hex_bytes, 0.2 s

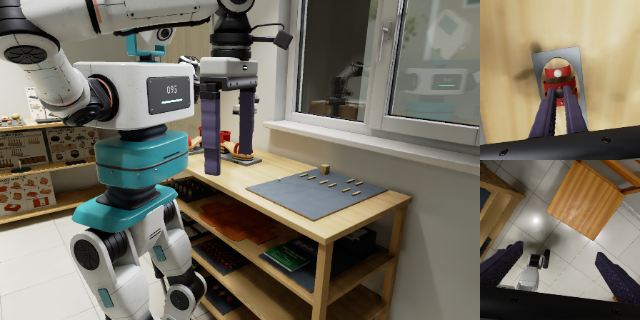R -14 153 548, 0 100 0, -39 0 -92, 128. L 26 343 1602, -1 100 -1, -70 -1 -72, 14. Base. Camera 472, 0 28 96, 100 -1 0

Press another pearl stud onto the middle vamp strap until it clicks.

8008008008008008000007FB8028A5800800800FFF800800800
